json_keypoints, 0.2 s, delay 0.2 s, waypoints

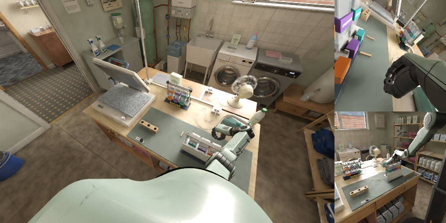R 687 -66 70, 0 0 -100, 39 92 0, 20, tips 20 36 148, 31 74 150, 7 75 149, -14 50 69. Base. Camera 95 40 944, 54 33 -78, 53 -85 0
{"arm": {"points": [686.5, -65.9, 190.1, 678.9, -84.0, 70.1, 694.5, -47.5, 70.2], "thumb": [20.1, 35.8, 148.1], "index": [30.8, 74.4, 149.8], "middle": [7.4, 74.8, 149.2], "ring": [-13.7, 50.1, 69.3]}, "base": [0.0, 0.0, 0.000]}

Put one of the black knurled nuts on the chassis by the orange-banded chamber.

{"arm": {"points": [687.4, -65.4, 230.2, 682.5, -76.9, 110.2, 692.3, -53.5, 110.2], "thumb": [21.9, 58.6, 140.4], "index": [28.8, 61.7, 145.8], "middle": [7.0, 63.5, 144.7], "ring": [-13.7, 51.4, 67.7]}}
